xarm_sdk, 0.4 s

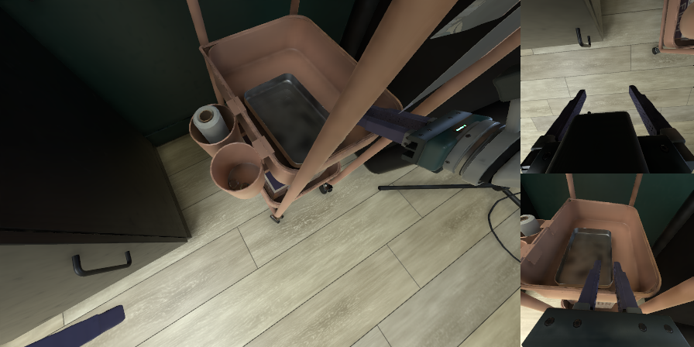R 240 -292 514, 86 -1 -50, -1 -100 1, 22. L 160 200 528, 0 0 -100, 0 -100 0, 80. Camera 148 -28 765, 32 -18 -93, -49 -87 0
right.set_servo_cartesian([239.8, -292.3, 514.0, 178.8, -59.8, 0.7])
right.set_gripper_position(238)
left.set_servo_cartesian([160.2, 199.9, 528.2, 180.0, 0.1, 0.0])
left.set_gripper_position(850)

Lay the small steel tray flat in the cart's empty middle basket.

right.set_servo_cartesian([182.1, -286.1, 514.5, 178.4, -65.5, -0.1])
left.set_servo_cartesian([160.4, 199.9, 528.0, 180.0, 0.0, 0.0])
